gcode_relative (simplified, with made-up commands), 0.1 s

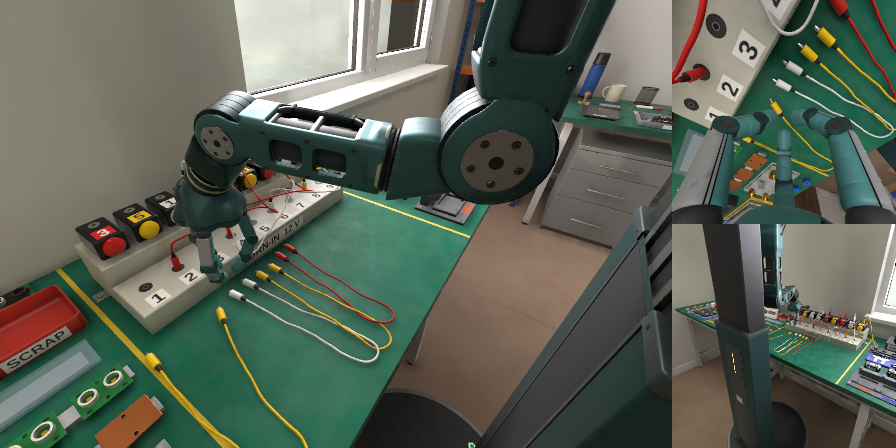R 387 115 97, -3 4 -100, -99 -12 2, 19, tips 0 -18 152, 15 9 152, -15 9 153. Base. Camera 32 304 442, 48 -66 -58, -80 -60 2

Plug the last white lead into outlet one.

G4 P0
